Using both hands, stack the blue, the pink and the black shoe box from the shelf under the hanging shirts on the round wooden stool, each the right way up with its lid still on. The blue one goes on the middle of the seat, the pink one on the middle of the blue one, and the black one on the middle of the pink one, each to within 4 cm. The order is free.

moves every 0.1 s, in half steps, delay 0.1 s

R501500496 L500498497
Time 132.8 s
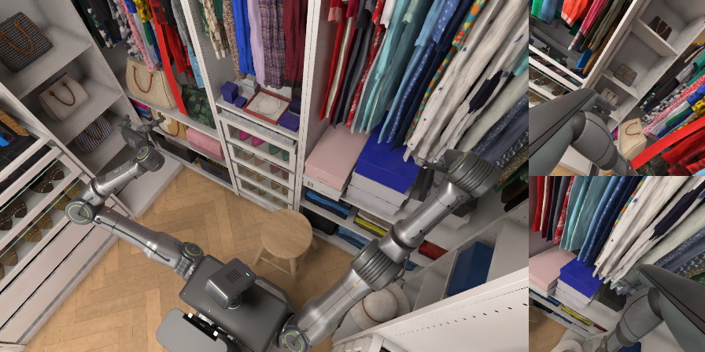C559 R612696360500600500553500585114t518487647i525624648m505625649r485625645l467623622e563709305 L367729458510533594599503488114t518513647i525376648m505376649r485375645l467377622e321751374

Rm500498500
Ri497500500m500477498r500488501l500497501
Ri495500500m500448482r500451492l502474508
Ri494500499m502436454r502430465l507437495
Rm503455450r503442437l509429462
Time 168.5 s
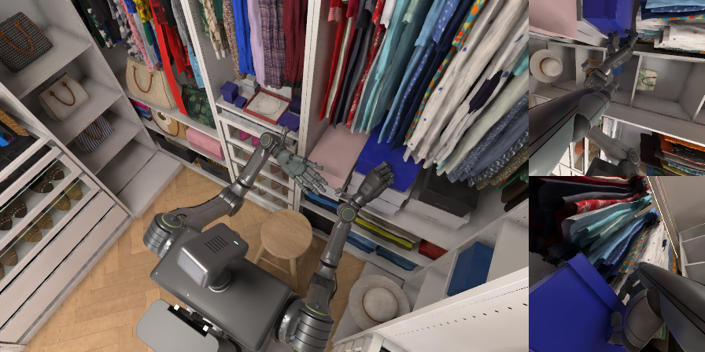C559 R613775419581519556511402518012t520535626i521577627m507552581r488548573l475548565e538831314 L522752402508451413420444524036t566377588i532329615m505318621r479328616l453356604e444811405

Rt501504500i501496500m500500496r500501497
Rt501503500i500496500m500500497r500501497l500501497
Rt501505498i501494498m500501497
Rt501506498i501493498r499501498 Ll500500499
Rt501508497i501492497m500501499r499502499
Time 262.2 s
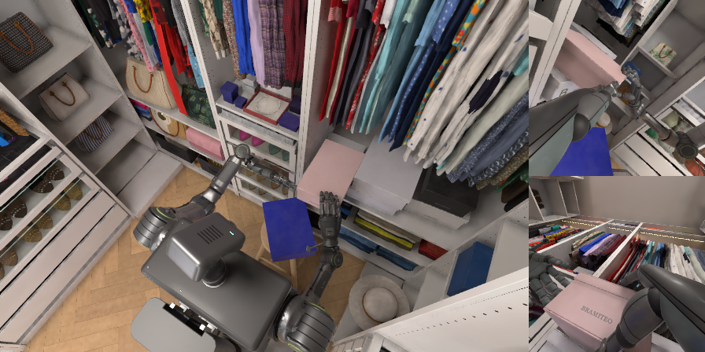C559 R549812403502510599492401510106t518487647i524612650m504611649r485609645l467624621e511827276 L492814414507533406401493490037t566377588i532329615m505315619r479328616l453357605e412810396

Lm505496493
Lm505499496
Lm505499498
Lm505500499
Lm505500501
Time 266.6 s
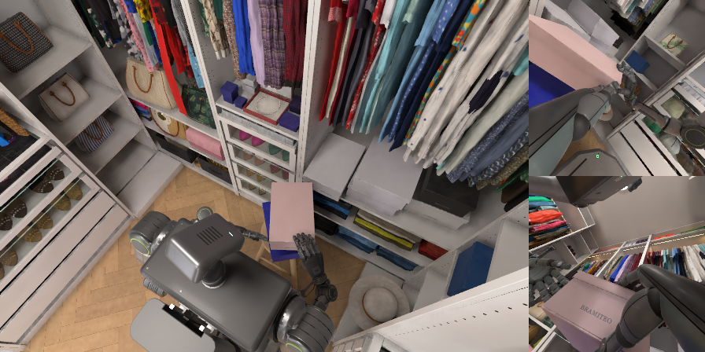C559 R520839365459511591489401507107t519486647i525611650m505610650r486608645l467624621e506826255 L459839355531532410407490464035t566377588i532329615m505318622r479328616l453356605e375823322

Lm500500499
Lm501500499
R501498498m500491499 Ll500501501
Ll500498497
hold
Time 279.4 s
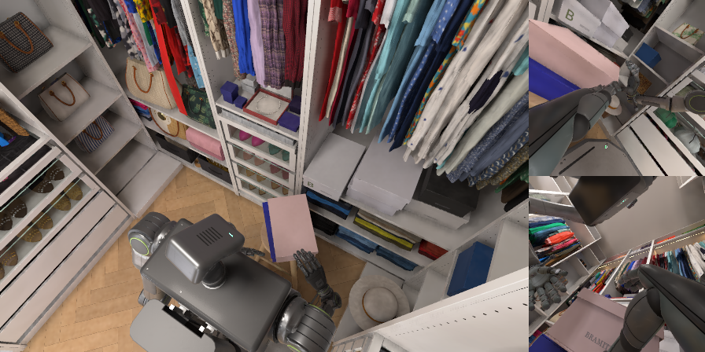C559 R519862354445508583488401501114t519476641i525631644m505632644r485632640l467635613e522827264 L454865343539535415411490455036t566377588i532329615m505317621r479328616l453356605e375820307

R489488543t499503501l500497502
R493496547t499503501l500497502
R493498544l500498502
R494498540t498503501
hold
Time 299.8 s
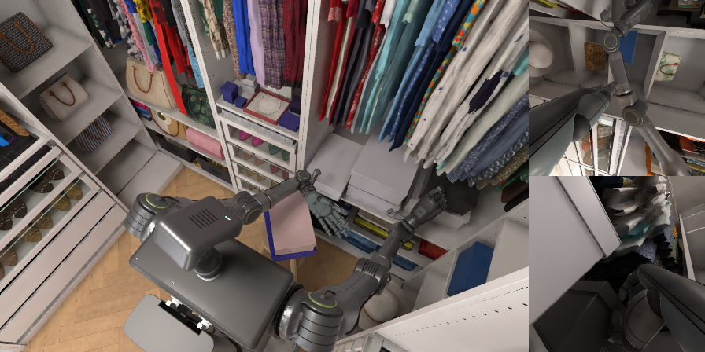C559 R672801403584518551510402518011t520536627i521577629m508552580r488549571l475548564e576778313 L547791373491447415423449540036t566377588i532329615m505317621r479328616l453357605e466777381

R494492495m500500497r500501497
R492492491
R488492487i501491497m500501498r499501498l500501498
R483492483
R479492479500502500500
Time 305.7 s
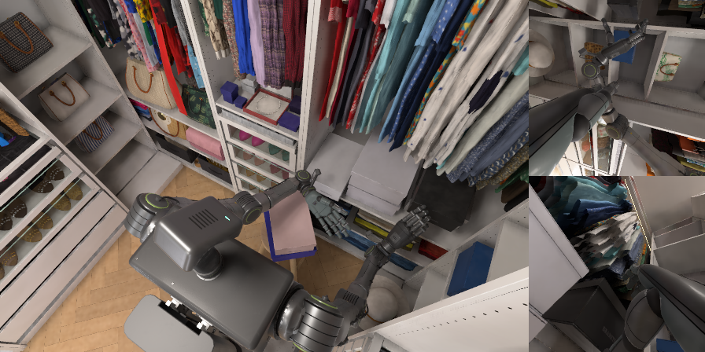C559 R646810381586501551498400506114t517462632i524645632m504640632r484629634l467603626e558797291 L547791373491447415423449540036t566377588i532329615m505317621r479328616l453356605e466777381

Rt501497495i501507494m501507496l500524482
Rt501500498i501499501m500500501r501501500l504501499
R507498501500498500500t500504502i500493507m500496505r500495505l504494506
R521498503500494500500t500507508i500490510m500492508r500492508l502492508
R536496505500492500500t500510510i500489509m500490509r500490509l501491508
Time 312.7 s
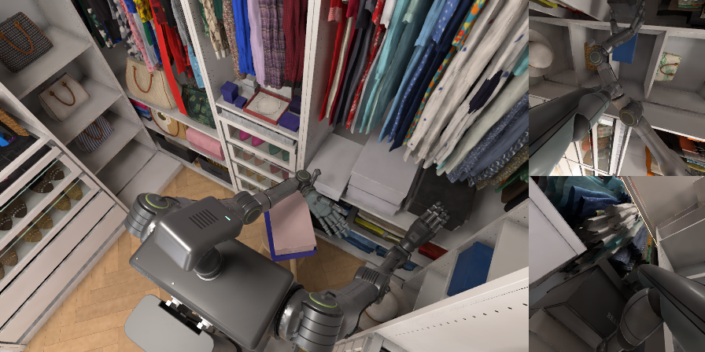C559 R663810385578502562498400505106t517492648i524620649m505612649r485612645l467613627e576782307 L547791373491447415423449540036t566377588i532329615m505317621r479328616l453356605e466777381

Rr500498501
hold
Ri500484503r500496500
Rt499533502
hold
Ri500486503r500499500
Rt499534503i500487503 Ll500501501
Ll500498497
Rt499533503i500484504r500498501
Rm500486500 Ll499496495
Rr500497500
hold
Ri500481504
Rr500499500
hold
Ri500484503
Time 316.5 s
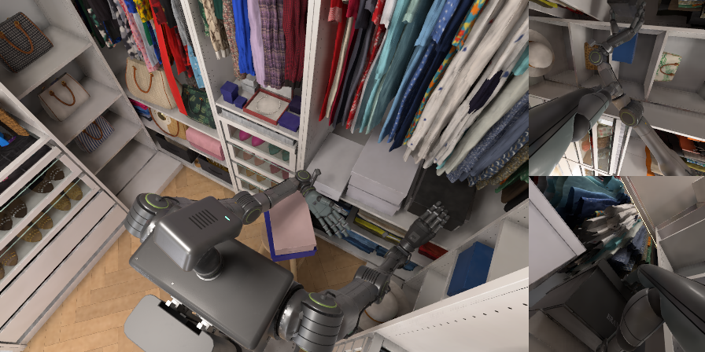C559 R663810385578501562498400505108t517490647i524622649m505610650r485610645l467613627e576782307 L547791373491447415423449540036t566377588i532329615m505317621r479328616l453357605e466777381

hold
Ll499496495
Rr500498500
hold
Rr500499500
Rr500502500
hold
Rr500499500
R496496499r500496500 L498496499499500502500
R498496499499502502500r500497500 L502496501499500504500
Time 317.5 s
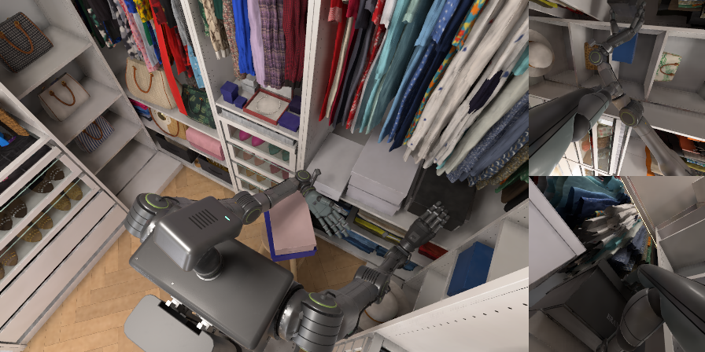C559 R663810385578501562498400505108t517490647i524622649m505610650r485610645l467613627e576782307 L547791373491447415423449540036t566377588i532329615m505317621r479328616l453356605e466777381

R497494497497506503500r500502500 L505494504496500510500
R492490493496510502500r500503500 L510494506495500514500
R484488488496516502500r500501500 L515492508491500519500
R475486483496524502500r500496500 L516490509492500522500
R463490476497530503500r500496500 L518490510489498525500l500501501
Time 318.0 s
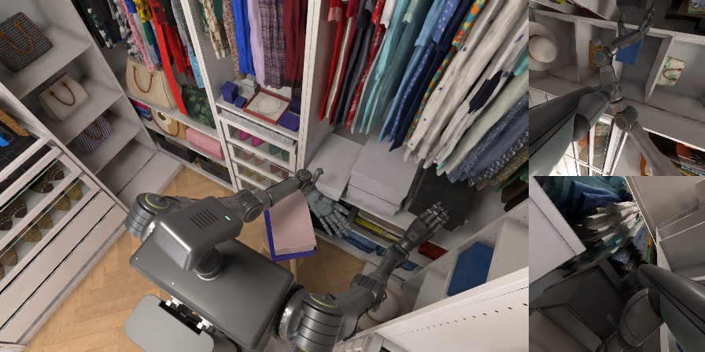C559 R662809384582503557499400506108t518490647i524622649m505610650r485612645l467613627e573786302 L550790375497443418429444542036t566377588i532329615m505317621r479328616l453356605e467776383

R454492468497534503500r500499500 L519488511489498528500l500498497
R444496461497534503500i500483504r500503500 L521488513489498528500
R436498455499534502500 L522488514489500528500l499496495
R432498451499530502500r500499500 L521488513489500528500
R430498449499526502500r500496500 L521486510488500526500
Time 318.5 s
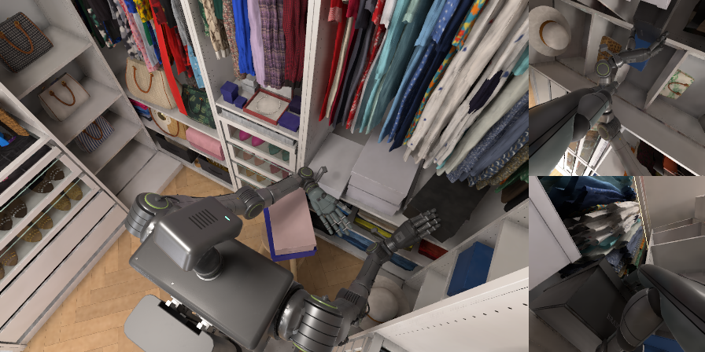C559 R650808374594504533502400507108t518490647i524621649m505610650r485612645l467613627e555798290 L556787379511437424443433547036t566377588i532329615m505317621r479328616l453356605e470772386

R436496452499520502500 L516488509490498523500
R442498457499514502500r500501500 L515490508491498519500
R455498466499510502500m500489499r500503500 L509492505495500514500
R466498475r500502500 L506494502496500510500
R479498484m500490499r500498500 L502494501
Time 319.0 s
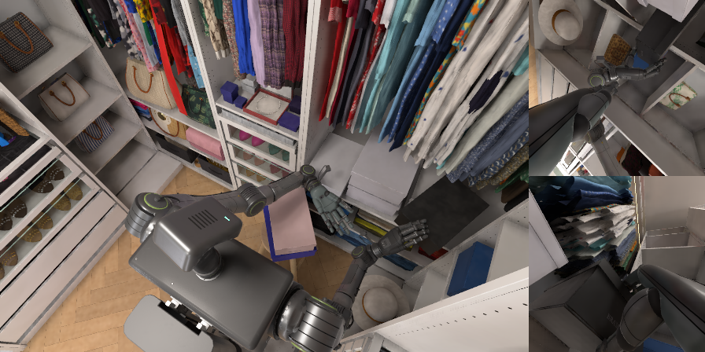C559 R639808365597504523503400507108t518490647i524621649m505610650r485612645l467613627e544803282 L560786381521434428453428551036t566377588i532329615m505317621r479328616l453356605e471770387

Rr500496500
hold
Rr500502500 L496498499500500500500
Rr500503500 Ll500501501
Rr500502500 Ll500498497
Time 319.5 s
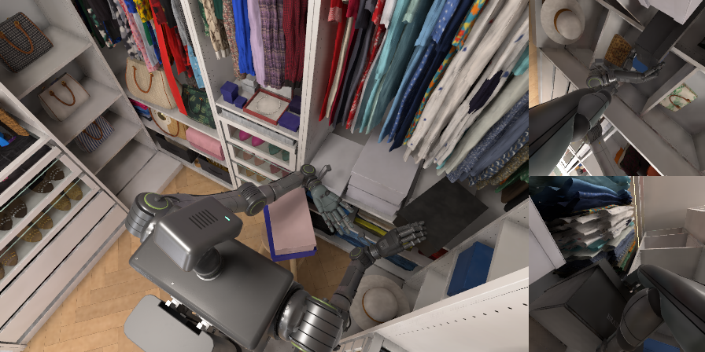C559 R638808364597504523503400507108t518490647i524621649m505610650r485611645l467613627e542804281 L561786381521434428453428552036t566377588i532329615m505317621r479328616l453356605e471770387

Rr500497500
hold
L495496496
R497500500r500503500 L494494495
hold
Rr500501500
R498498499r500496500
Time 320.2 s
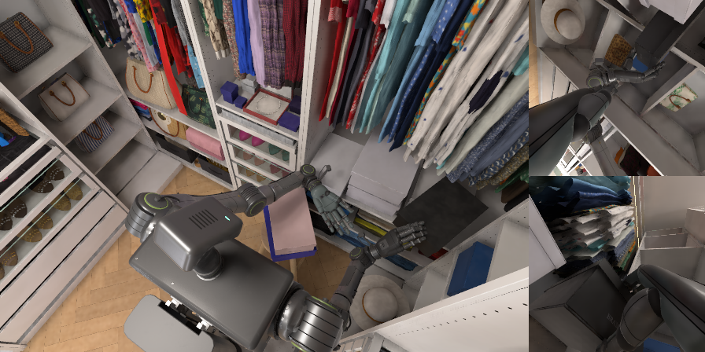C559 R638808364597504523502400507108t518490647i524621649m505610650r485612645l467613627e543804281 L561786381521434428453428552036t566377588i532329615m505317621r479328616l453357606e471770386

hold
R498498499499502502500r500499500
Rr500503500
hold
Rr501500500 Ll499497496
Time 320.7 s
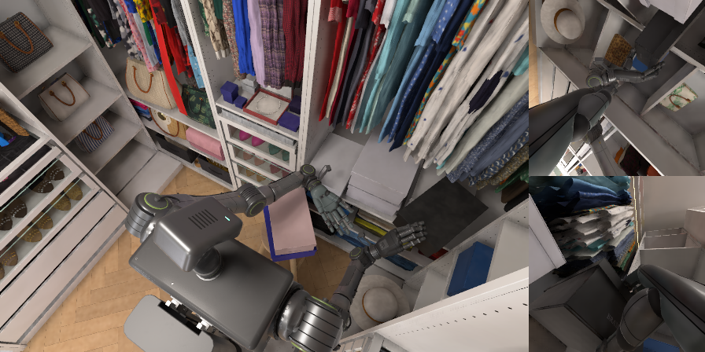C559 R638808364597504523502400507108t518490647i524621649m505610650r485611645l467613627e543804281 L561786381521434428453428552036t566377588i532329615m505317621r479328616l453357606e471770386

Rr500496500
Rr500496500
Rr499500500
Rr500503500
hold
Rr500499500
Rr500496500
hold
Rr500502500
Rr500503500
Rr500502500
Rr500497500
Rr500496500
Rr500497500
Rr500503500
hold
Rr500501500
Rr500496500
Rt500533503
Rr500499500
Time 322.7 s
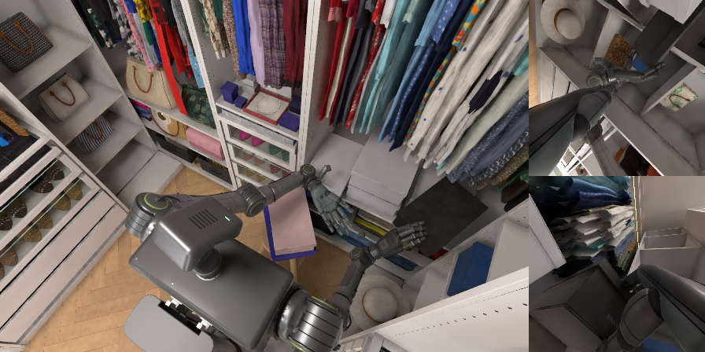C559 R638808364597504523502400507108t518490647i524621649m505610650r485611645l467613627e543804281 L561786381521434428453428552036t566377588i532329615m505317621r479328616l453357605e471770386

Rr500503500
hold
Rr501500500
Rr500496500
hold
Rr500501500
Rr500503500
hold
Rr500498500
Rr500496500
hold
Rr500502500
Rr500503500
hold
Rr500497500
Rr500496500
Rr500497500
Rm500489500r500503500
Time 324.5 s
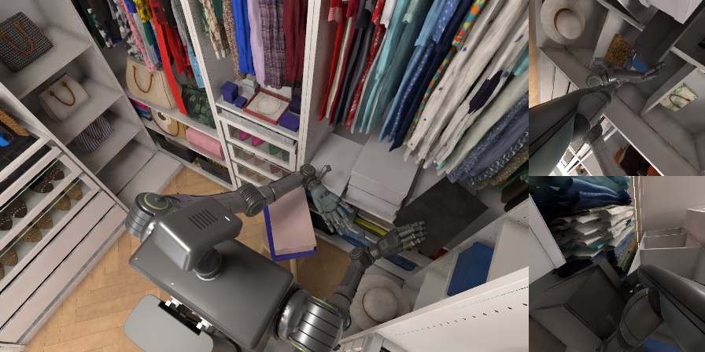C559 R638808364597504523502400507108t518490647i524621649m505610650r485610645l467613627e543804281 L561786381521434428453428552036t566377588i532329615m505317621r479328616l453357605e471770386

hold
Rm500490500r500502500
Rr500496500
hold
Rr500498500
Rm500489499r500503500
hold
Rr500501500
Rr500496500
hold
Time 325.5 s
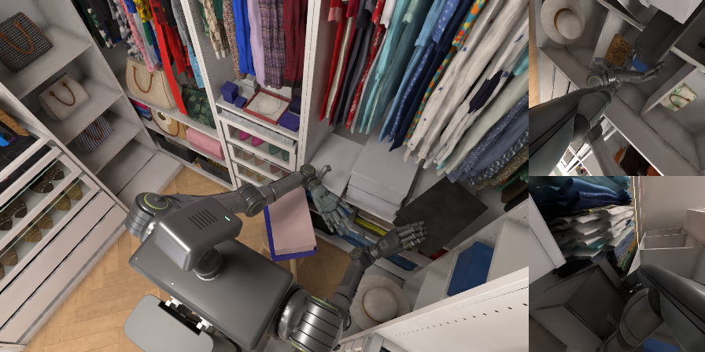C559 R638808364597504523502400507108t518490647i524621649m505610650r485612645l467613627e543804281 L561786381521434428453428552036t566377588i532329615m505317621r479328616l453357605e471770386

Rr500499500
Rr500503500
hold
Rr500501500
Rr500496500
hold
Rr500499500
Rr500503500
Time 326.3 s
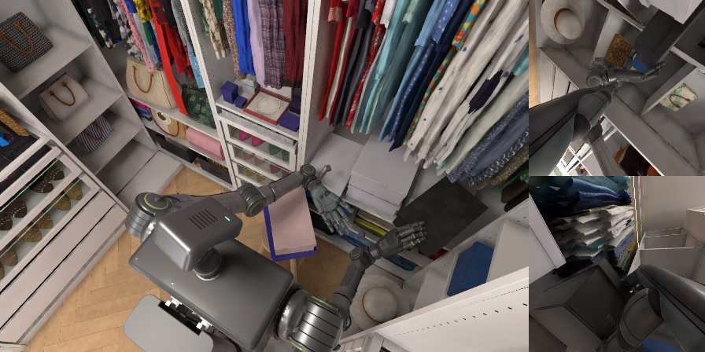C559 R638808364597504523502400507108t518490647i524621649m505610650r485611645l467613627e543804281 L561786381521434428453428552036t566377588i532329615m505317621r479328616l453357605e471770386

hold
Rr500501500
Rr500496500
hold
Rr500499500
Rr500503500
hold
Rr500501500
Rr500496500
hold
R494498498r501500500
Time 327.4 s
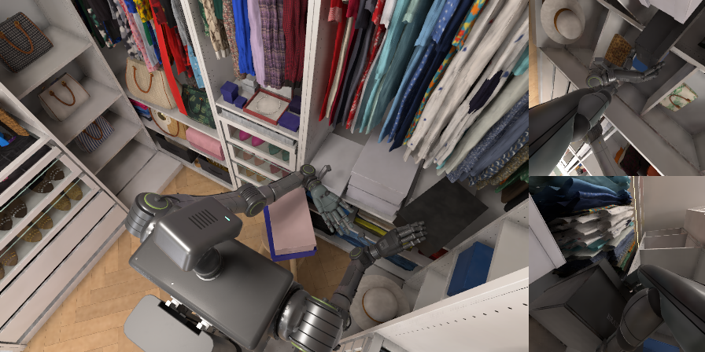C559 R638808364597504523502400507108t518490647i524621649m505610650r485611645l467613627e543804281 L561786381521434428453428552036t566377588i532329615m505317621r479328616l453356605e471770386

R487498491r500503500
R475498480499504502500
R461496471t499533503r500499500
R451496462497506503500r500496500
R443498458r500497500
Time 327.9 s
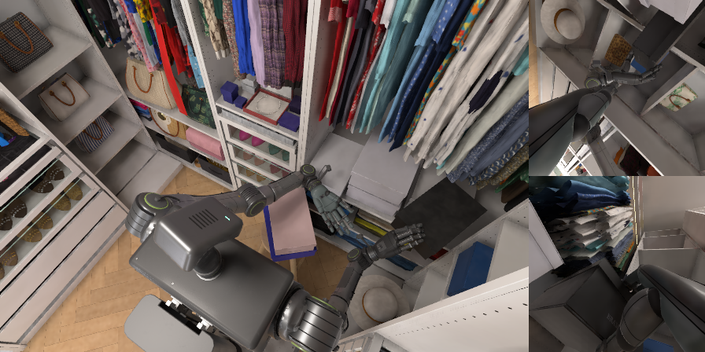C559 R635808361598503521502400507108t518490647i524621649m505610650r485612645l467613627e539805279 L561786381521434428453428552036t566377588i532329615m505317621r479328616l453356605e471770386

R439498454497504503500m500490500r500502500
R439498452m500489500
R437498450m500490500
R437498450r500498500
R437498450r500497500
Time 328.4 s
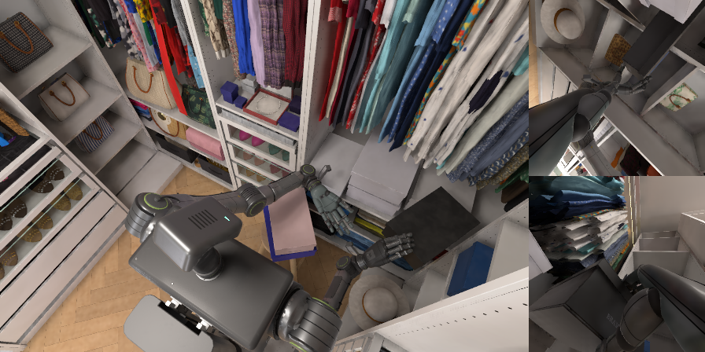C559 R622808351598504519503400507108t518490647i524621649m504610650r485612645l467613627e526807269 L561786381521434428453428552036t566377588i532329615m505317621r479328616l453356605e471770386

R437498450499498502500r500498500
R437498450499496502500r500502500
R436494452500492500500i500484503
R436494452500490500500t503534503i500485503
R436496452501488498500t503533504m500489499r500498500 L498498496
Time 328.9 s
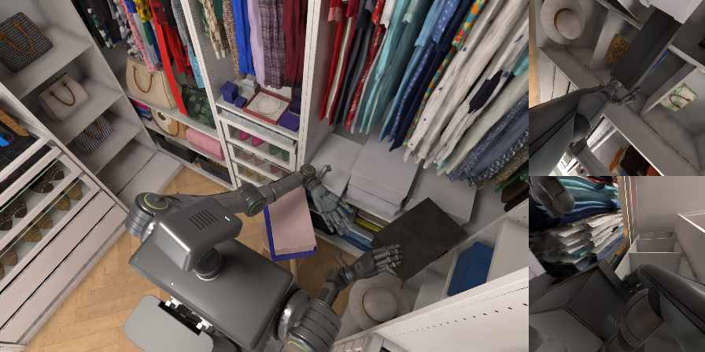C559 R607808339597507522505400508106t515490647i525618650m505610650r485612645l467613627e506807255 L561786381521434428453428552036t566377588i532329615m505317621r479328616l453356605e471770386

R436496452501486498500t504533503m500488499r500497500 L501498496
R435496453503482497500 L505498491
R438496462501478496500i499487503r500501500 L508496488
R445496475501476496500r500502500 L509496487
R457496492503476497500t503533503r500501500 L510496485
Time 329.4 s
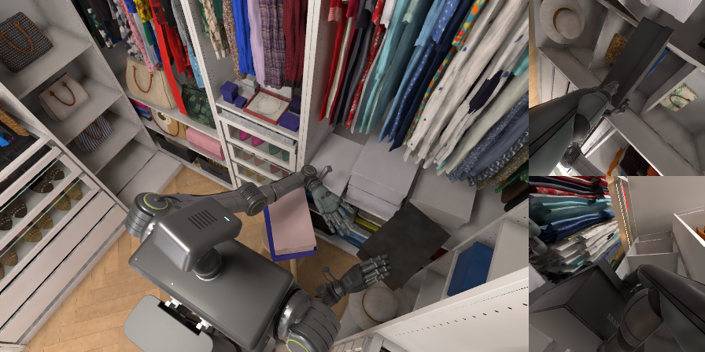C559 R593808330594507534504401509107t516490647i525621650m505610650r485611645l467613627e493803243 L562786379521434428453428552036t566377588i532329615m505317621r479328616l453356605e473768386

R470496511503478497500m500489500r500498500 L512498486
R480496523501482498500t504533504r500497500 L512498486
R488496526501486498500i499484503r500499500 L512498486
R492496522501490498500r500502500 L509498487
R492496512 L505496488
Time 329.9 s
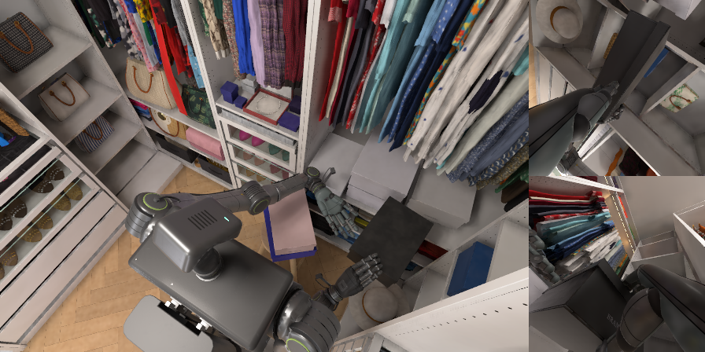C559 R587808333588507546503400509107t518490647i525620650m505609651r485610645l467613627e492802241 L565786377521434428453428552036t566377588i532329615m505317621r479328616l453356605e475765387

Ri499488503r500501500 L501496493l500501501
Rm499488499r500498500 Ll500498497
Rm500488499r500497500
Ri499484503m500489499r500499500 Ll499496495
Rr500502500
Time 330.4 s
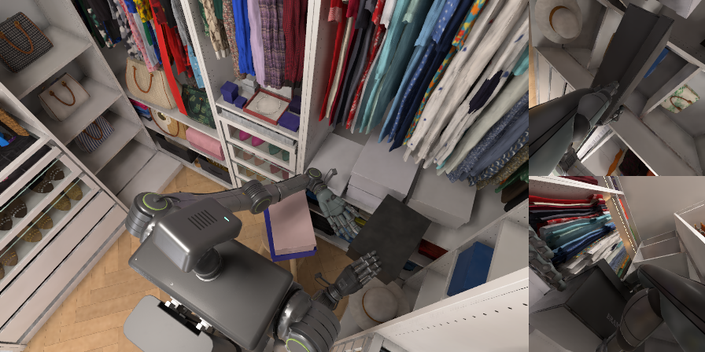C559 R587808335587507548503401510106t518490647i524618650m505610651r485611645l467613627e492802242 L567786376522434428453428551036t566377588i532329615m505317621r479328616l453356605e477764387

hold
Ri500488503r500500501 Lm499500501
Rm500488499r500497500
Rr500496500
Ri499484503m500489499 Lm500501500
Rr500503500 Ll500501501
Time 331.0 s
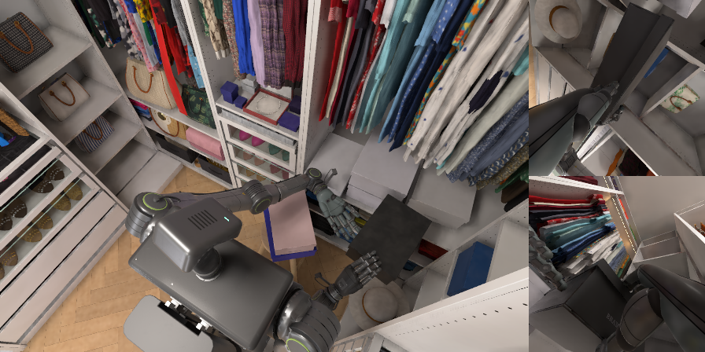C559 R587808335587507549503400510107t518490647i525620650m505610651r485610645l467613627e492802242 L567786376521434428453428552035t566377588i532329615m505318622r479328616l453356605e477764386

Ri499485503r500503500 Ll500498497
Ri500488502m500488499r500501500
Rt501533503r500496500 Lm501497495l499496495
Ri500488503 Lm501496494
Rt501533503r500499500 Lm501496493
Ri499487503r500502500 Lm501499498
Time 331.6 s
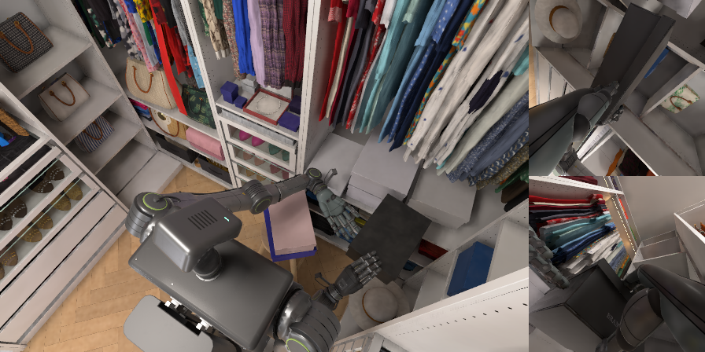C559 R587808335587507548503400509107t518491647i524620650m505610651r485610645l467613627e492802242 L567786376522434428453428552034t566377588i532329615m505321625r479328616l453356605e477764387

Ri499483503 Lm500500499
Rm501489499r500499500 Lm499500500
Ri500485503r500496500 Lm500495493
Rm500487499r500497500 Lm500494492
Rm500487499r501500500 Lm500494492
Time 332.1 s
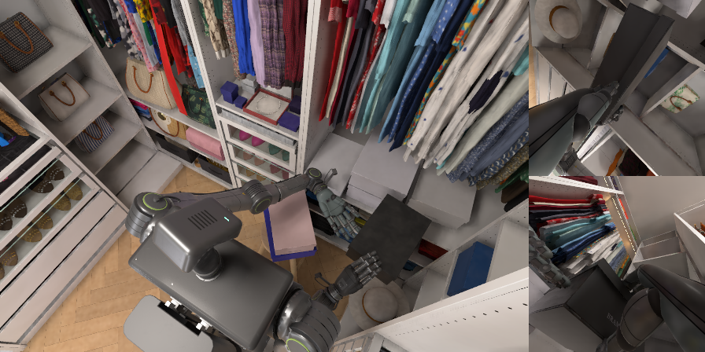C559 R587808335587507548503400510106t518491647i525618650m505611650r485611645l467613627e492802242 L567786376522434428453428552033t566377588i532329615m505322627r479328616l453356605e477764387

Rr500501500 Lm500496494
Ri499487503 Lm500501500l500501501
Rr500498500 Lm500497496l500498497
Rm500488499
Rr500499500 Lm500495494l499496495
Rr500501500 Lm500496495
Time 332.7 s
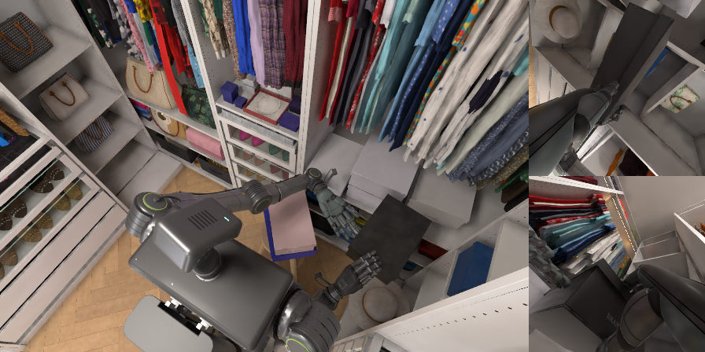C559 R587808335587507549503400510107t517491647i525621649m505610650r485611645l467613627e492802242 L567786376521434428453428552033t566377588i532329615m505322627r479328616l453357605e477764387

Lm500496495
Rr500500501
Rr500498500
R493502499503498497500r500497500 L490502496m500496495
R486510495503494497500r500497500 L480512493498502499500
R474522496501488498500i499483503r500501500 L461524493496502499500
R463532497501482498500 L444536497494502498500m500497496
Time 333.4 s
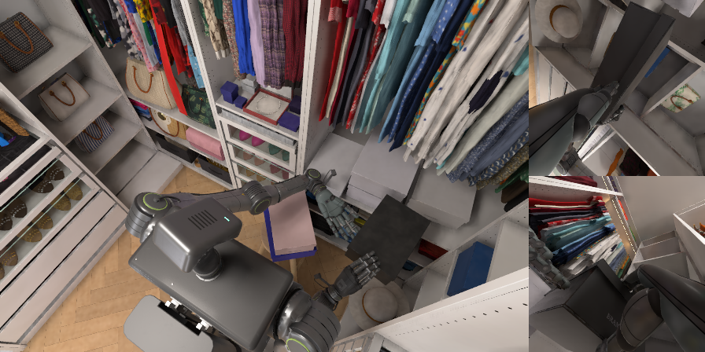C559 R585809334586506550502400509107t517490647i525621649m505610650r485610645l467613627e492802242 L565787375521434428454429552034t566377588i532329615m505321626r479328616l453356605e476765386

R455536500501476498500i499485503r501500500 L426544502490502496500m500496496
R449536506501472498500t503533503i499488502m501487499r500497500 L416546508487500494500m500496495
R450534512501470498500r500496500 L407546512483496493500m500496495
R449530516501470498500r500498500 L402544512481490491500
R446524516503468500500i499490502r500500501 L397540508481486489500m500500499l500501501
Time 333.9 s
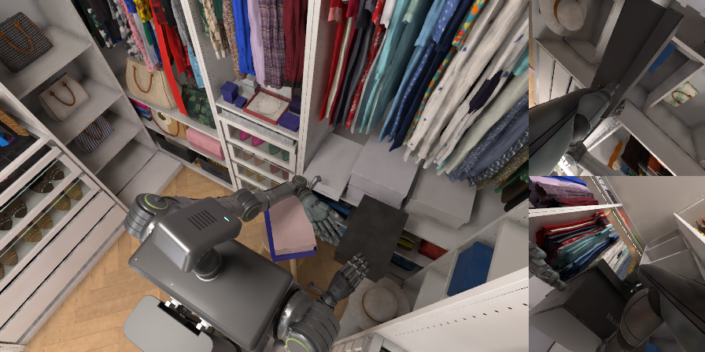C559 R575818336576507565500400510105t517491647i524617650m505611650r485611645l467613627e491801239 L549797377520427434451435558036t566377588i532329615m505317621r479328616l453356605e466776384

R446518516503468500500 L395536504481484489500m500501500l500498497
R446514514503468500500r500497500 L394530500482482487500i499500500
R446510514501468498500r500496500 L395526493483480486500l499496495
R444508509501468498500r500496500 L393524486483478486500
R444504507501468498500r500497500 L394520479486476485500
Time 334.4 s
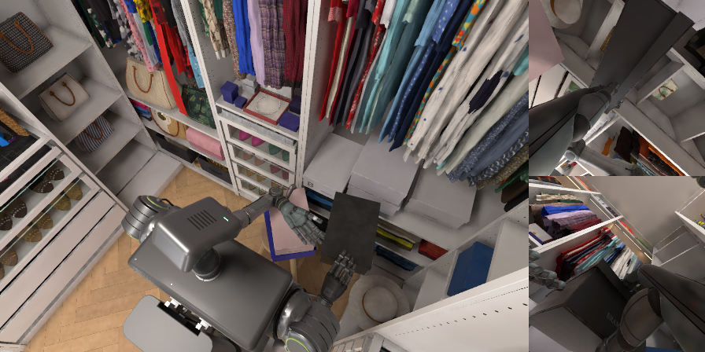C559 R562822340558507581498400510105t518491647i524617650m505611650r485611645l467613627e491801238 L526805379521418447438446557035t566377588i531329615m505318621r479328616l453357605e445794371

R445500505503468500500 L395516472488474487500i501500500
R445498505503468500500i500489503r500498500 L396512467488472487500
R445496505503468500500 L397508463489470488500
R442494505503468500500i500487503 L398506459492470488500i501500499
R444490507503466500500i499484503m500488499r500499500 L399502457494470489500
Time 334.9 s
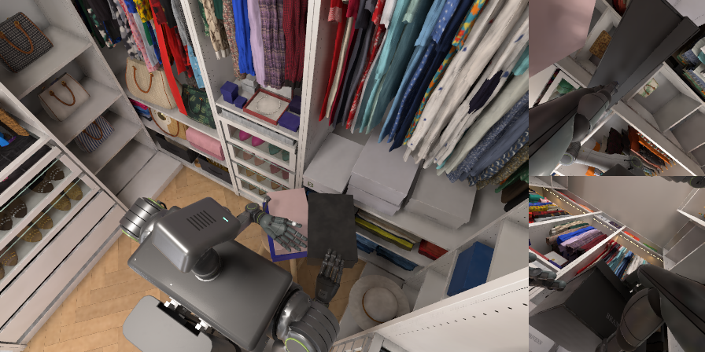C559 R549822342538507592496400509107t518491647i525621649m505610650r485611645l467613627e490800236 L503808373524412459423457546035t566377588i532329615m505318621r479328616l453356605e424805349

R445488511503466500500 L404496458497468492500
R450486517503466500500m500490499r500501500 L411490462497468495500
R454482526503466500500m500492500r500502500 L421482468500468497500
R461480535503468500500i499486503 L435478480502472501500
R470480543503472500500r500498500 L451474492503476505500i500501502l500501501
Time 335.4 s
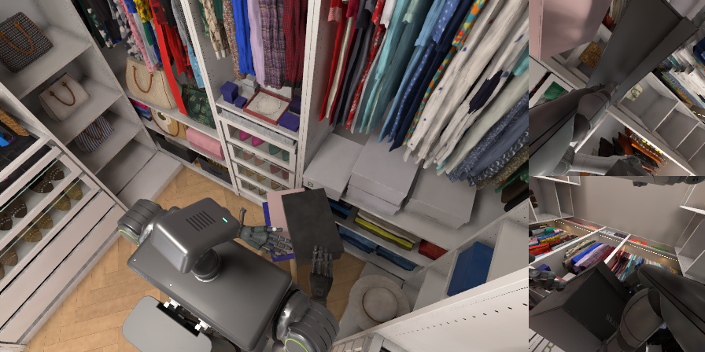C559 R537820346513507599494400507108t518489646i524620650m505609651r485611645l467613627e491800236 L484806365530411466412461527035t566377588i532330615m505318621r479328616l453356605e406807325

R479480545503478500500r500496500 L466474502503482505500i500499500l500498497
R489484540502482501500r500498500 L481478510503486505500i500500501
R495488530500488500500r500503500 L491482511502492504500l499496495
R497492516t503535504 L495490506i500499499
R499496504503498500500r500502500 Li500499498
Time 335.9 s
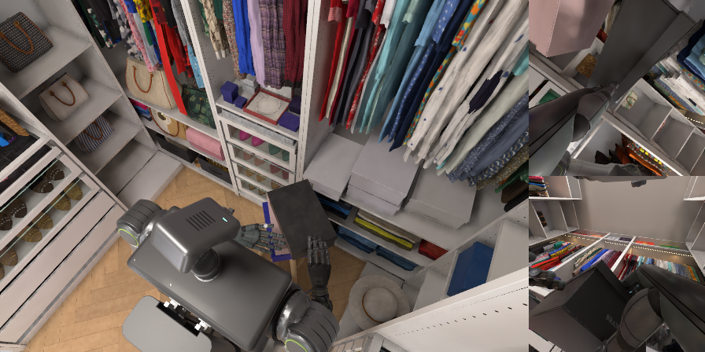C559 R532817355499507600493400507108t517489646i524620650m505609651r485611645l467613627e494803242 L478802366538413468412456515035t566377588i532329616m505318621r479328616l453357605e397806316

Rr500496500 Li500500499
Li500499499
Rr500498500 Li501500500
Rr500503500
hold
L503502500
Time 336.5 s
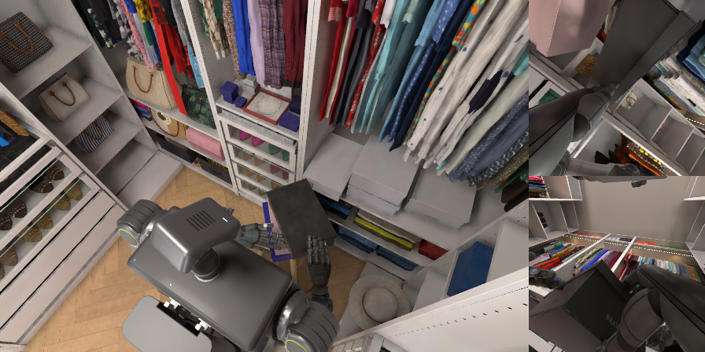C559 R532817355498507600493400506108t517488646i524620650m505609651r485611645l467613627e495803242 L478802366538413468412456515035t566377588i532329615m505318621r479328616l453356605e397806316

Rr500497500 L504502501
Rr500496500
Rm501492499r500498500 Ll500501501
Rr500503500 Li499500500l500498497
hold
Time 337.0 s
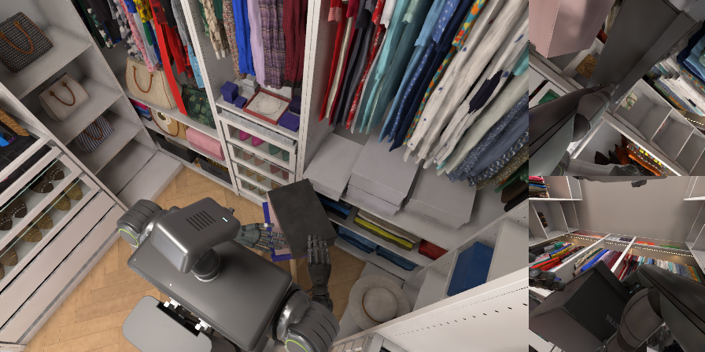C559 R533817355498507600493400506108t517488646i524620650m505609651r485609645l467613627e495803242 L479802366538413468412456515035t566377588i532330615m505318621r479328616l453358606e397806316

Rr500502500 Ll499496495
Rm500492499r500496500 Li500499499
Rt504536504 Li501499499
Rr500498500
Rr500503500 Li501499499
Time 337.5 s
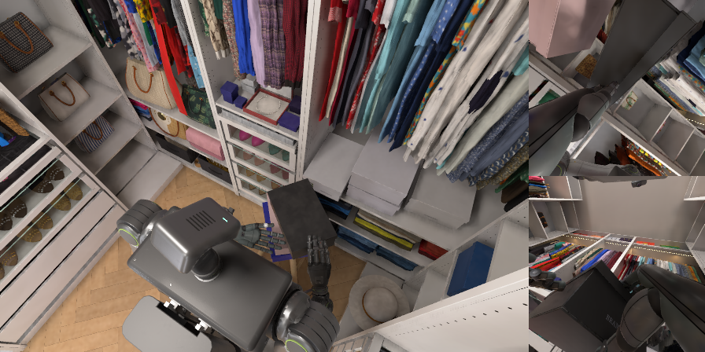C559 R533817355498507600493400506108t517488646i524620650m505609651r485609645l467613627e495803242 L479802366538413468412456515035t566377588i532330615m505318621r479328616l453356605e397806316

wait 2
Rr500497500
Rt505536504r500496500
Rr500498500
Rr500503500
hold
Rr500502500 Ll500501501
